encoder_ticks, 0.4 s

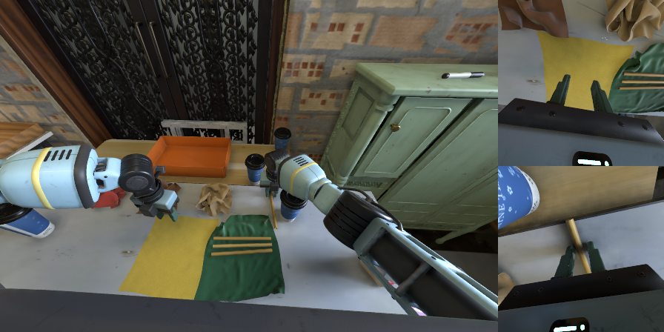R joints 81 -2 -65 32 54 -79 31, 604 -72 12, -1 0 -100, 2 -100 0, 26. L joints 114 58 -115 117 82 -69 53, 414 284 129, 0 0 -100, -13 -99 0, 40. Torso joints 459. Base. Head 3 45. Camera 162 4 628, 71 4 -71, 5 -100 0
2971,2020,1306,2416,2662,1151,2397,26,3346,2704,735,3378,2980,1259,2649,40,459,0,0,2048,2083,2561

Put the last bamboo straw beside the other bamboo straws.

2971,2020,1306,2416,2662,1151,2398,19,3346,2704,735,3378,2980,1259,2649,40,459,0,0,2048,2083,2561
